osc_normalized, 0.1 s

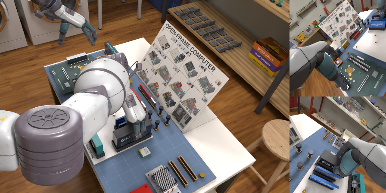R 756 -229 104, -1 0 -100, 11 -99 0, 33, tips 21 30 153, 29 84 155, 5 84 154. L 679 250 177, 1 0 -100, -95 31 -1, 119, tips 22 14 152, 30 -130 154, 6 -130 154. Camera 501 -738 926, 33 58 -75, 91 -41 8

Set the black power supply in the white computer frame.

[-0.003, 0.002, -0.014, 0.000, 0.000, 0.000, 0.68, 0.000, 0.000, 0.000, 0.000, 0.000, 0.000, 0.000, 0.000, 0.000, 0.000, 0.000, 0.000, 0.000, 0.000, 0.000, -1.00, 0.000, 0.000, 0.000, 0.000, 0.000, 0.000, 0.000, 0.000, 0.000]
